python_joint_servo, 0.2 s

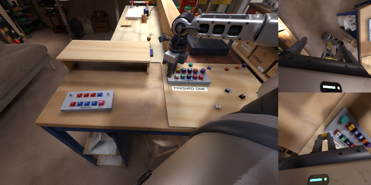R joints 99 82 -106 108 -91 83 10, 378 -409 78, 0 -1 -100, 27 -96 1, 17. L joints 154 76 -116 118 -60 115 -118, 290 340 315, 0 0 -100, 30 -96 0, 110. Torso joints 414. Base. Head -34 49. Camera 104 -44 435, 55 -37 -75, -56 -83 0
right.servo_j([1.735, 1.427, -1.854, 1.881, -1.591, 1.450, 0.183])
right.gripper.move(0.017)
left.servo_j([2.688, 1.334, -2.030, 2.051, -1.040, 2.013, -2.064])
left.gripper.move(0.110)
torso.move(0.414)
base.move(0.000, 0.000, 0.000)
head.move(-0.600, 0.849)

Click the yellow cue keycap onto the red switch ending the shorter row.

right.servo_j([1.746, 1.263, -1.886, 1.886, -1.569, 1.408, 0.468])
right.gripper.move(0.007)
left.servo_j([2.686, 1.337, -2.032, 2.055, -1.042, 2.011, -2.064])
torso.move(0.416)
